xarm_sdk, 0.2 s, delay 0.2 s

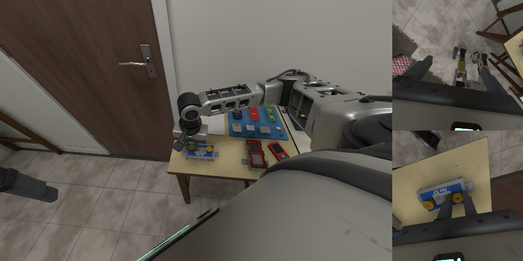R 351 -159 42, 0 0 -100, 62 78 0, 24. L 273 205 252, 0 0 -100, 0 -100 0, 110. Base. Head -30 51. Camera 106 -38 484, 55 -31 -78, -50 -87 0
right.set_servo_cartesian([351.5, -158.7, 41.6, 180.0, 0.1, 141.6])
right.set_gripper_position(185)
left.set_servo_cartesian([272.8, 204.8, 252.1, 180.0, 0.0, 0.0])
left.set_gripper_position(850)
base.move(0.0, 0.0, 0.0)
head.move(-30.0, 51.0)

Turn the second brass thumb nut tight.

right.set_servo_cartesian([351.5, -158.7, 41.6, 180.0, 0.1, 87.9])
right.set_gripper_position(0)
left.set_servo_cartesian([272.8, 204.8, 252.2, 180.0, 0.0, 0.0])
base.move(-0.1, 0.0, 0.0)
